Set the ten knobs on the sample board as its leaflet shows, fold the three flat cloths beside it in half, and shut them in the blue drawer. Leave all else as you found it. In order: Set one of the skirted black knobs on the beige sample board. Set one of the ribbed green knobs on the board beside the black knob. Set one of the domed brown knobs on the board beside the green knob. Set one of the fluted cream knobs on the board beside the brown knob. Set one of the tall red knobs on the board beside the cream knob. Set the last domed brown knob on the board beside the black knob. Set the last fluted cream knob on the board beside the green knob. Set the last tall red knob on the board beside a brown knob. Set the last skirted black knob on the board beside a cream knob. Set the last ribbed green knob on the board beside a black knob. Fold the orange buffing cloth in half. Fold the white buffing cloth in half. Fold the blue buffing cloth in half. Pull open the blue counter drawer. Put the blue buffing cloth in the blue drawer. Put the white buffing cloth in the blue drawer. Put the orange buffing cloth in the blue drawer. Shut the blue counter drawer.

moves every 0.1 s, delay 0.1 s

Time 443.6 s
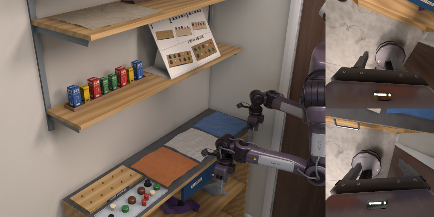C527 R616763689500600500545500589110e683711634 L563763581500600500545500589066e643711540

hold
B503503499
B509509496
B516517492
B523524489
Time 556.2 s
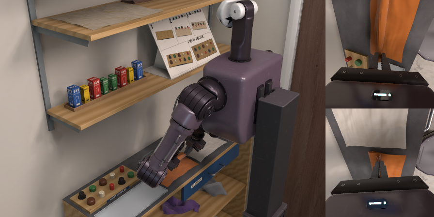C527 R528775664467591527570542442002e623708605 L495775624467590527570543443009e491701525

R503505497502500502500 L503505497501500502500
hold
L500500499
hold
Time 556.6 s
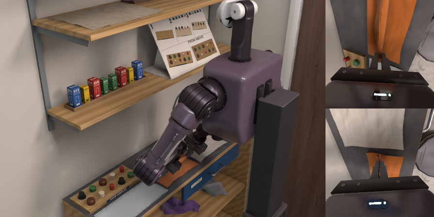C527 R529777663465589528569545443002e625707604 L496777623465589528569545443009e488700526

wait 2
R502501499 L501501499
R502503499501500501500 L502502499501500501500
R502505499 L502504498
R503506498502500502500 L502507497502500502500
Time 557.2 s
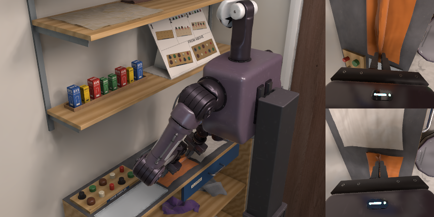C527 R530778663465589529569546443002e625707603 L496778623465589529569546444009e488699527

R503507497502500503500 L503508498502500502500
R504508497502500502500 L502507498502500502500
R503506498502500501500 L502505498501500502500
R502503499501500501500 L501502498
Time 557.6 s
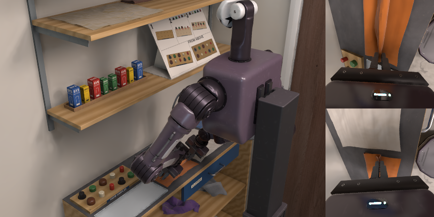C527 R531781662462587531567549444002e626706602 L497781622463587531568549445009e486698528

L501501499
L501500499501500500500
hold
hold
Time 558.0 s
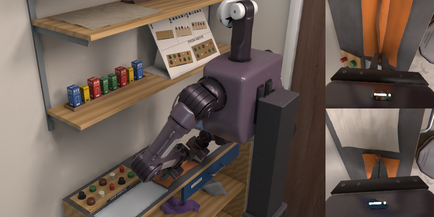C527 R531782662461587531567550445002e627706602 L498782622462587532567550445009e486698529

R501499500500500499510 L501500499499500499500
R501499500498500497517 L501500499497500498510
R501499499496500495500 L502499499495500495500
R502500498494500493524 L502499498494500493518
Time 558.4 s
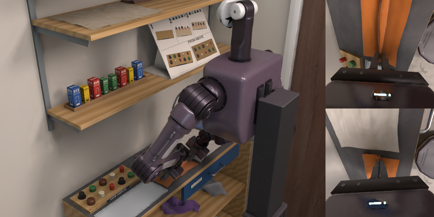C527 R531782662463588530568547444002e626706602 L498782622463588530568548444009e487699528

R502500498494500492500 L502500497494500492500
R503499497493500492513 L502499497493500492522
R503499497493500492500 L503499497493500492500
R503500497493500492504 L503500498493500492504
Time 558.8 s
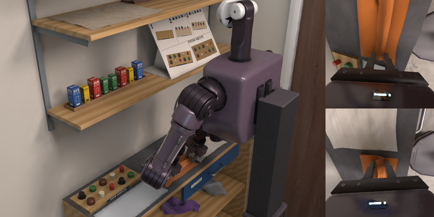C527 R532782661474594521573534440031e621708604 L498782621474594521573533440031e496704525

R503500498493500492500 L503500498493500492500
R503500498494500492500 L503500497494500493500e519507511
R502500497495500494500 L503500498496500495500
R501499498497500497500 L502500498497500497500
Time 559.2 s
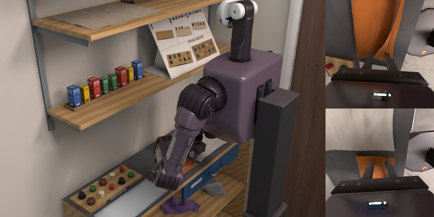C527 R533783660486598511576518438035e616710607 L500782620486598512576518437035e506708528

hold
hold
L500499499500500500500
hold
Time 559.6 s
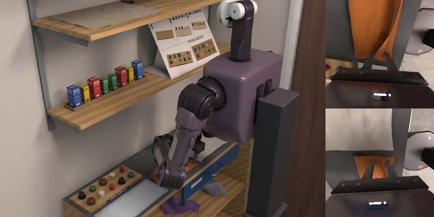C527 R533782660489599509577514437035e614710608 L500782620489599509576514437035e508709530

hold
hold
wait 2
L500500501
L500501502
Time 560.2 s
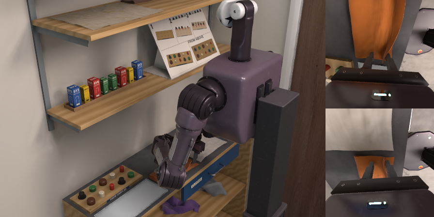C527 R533783660489599509577514437035e614710608 L500782620489599509576514437035e508709530

hold
hold
R501499499
R503498498500500499500 L502497498500500499500
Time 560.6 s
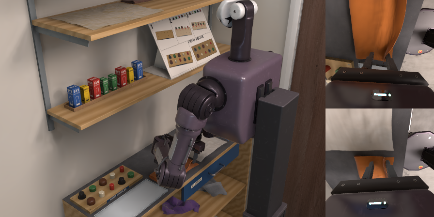C527 R533782660489599509577514437035e614710608 L500783621489599509576514437035e508709531

R505496496499500498500 L505495495499500499500
R508493492498500498500 L509493492498500498500
R511490490497500497503 L512490491497500497503
R511488491497500497500 L511488491497500497500
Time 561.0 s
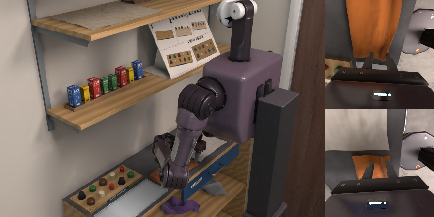C527 R536780658492599507577511437035e616710607 L502780619492599507577511437035e511710530

R508486494497500497505 L507486494497500497505
R503483497498500497500 L502484497498500497500
R499482500498500497508 L500482500498500497506
R499481501498500497500 L499481500497500498500
